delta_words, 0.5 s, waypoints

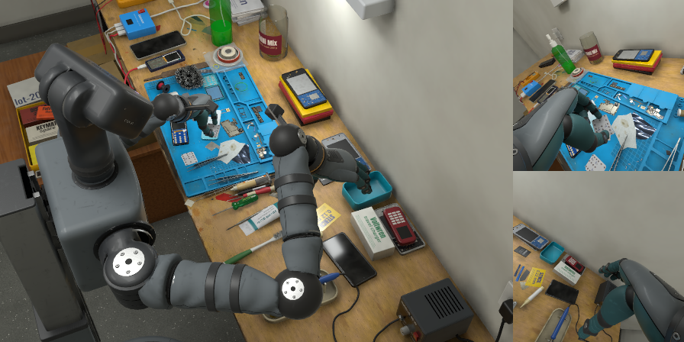R 131 1050 846, 0 100 0, 92 0 38, 96, tips 15 -12 123, 21 106 124, 4 106 125, -13 107 122, -28 104 102. L -132 1263 1227, 28 96 3, -21 9 -97, 13, tips 15 -28 124, 15 -67 125, 6 -43 68, -10 -42 60, -22 -40 55. Camera 2121, -1 76 65, 100 1 0

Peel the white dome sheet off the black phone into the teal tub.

R right 0 tipaway 0 L right 106 up 5 near 53 tipaway 5 cw 17 tipleft 1 close 13t501495499i501505499m500500500r500500500l500500500
